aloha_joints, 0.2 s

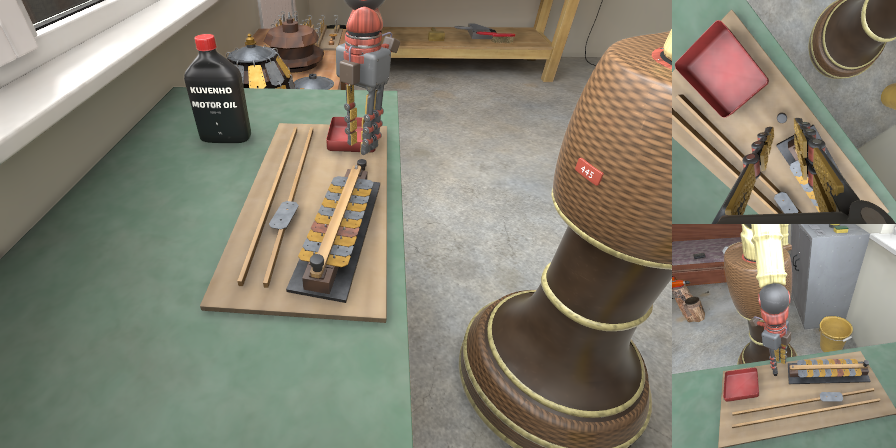R joints 20 31 32 85 0 32 -53, 590 -205 95, 0 0 -100, -54 84 0, 33. Torso joints 324. Camera 824 506 504, -18 -74 -65, -97 26 -2
[0.352, 0.540, 0.551, 1.485, 0.002, 0.556, -0.926, 0.25, 0.324]

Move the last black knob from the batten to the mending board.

[0.283, 0.538, 0.528, 1.467, 0.006, 0.609, -0.982, 0.24, 0.324]
